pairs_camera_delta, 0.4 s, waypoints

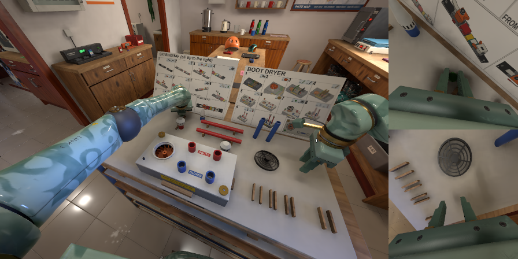R 372 116 437, 0 72 69, 51 -60 62, 35. L -75 -101 767, -7 23 97, 99 -9 10, 21. Base. Camera 494, 0 -72 -70

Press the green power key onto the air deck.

L: position x=-14 y=-8 z=-24 rotation rx=+0.0 ry=+4.4 rz=+3.8 grip=-20 | base forward=+0 left=+0 turn_left=+0.0
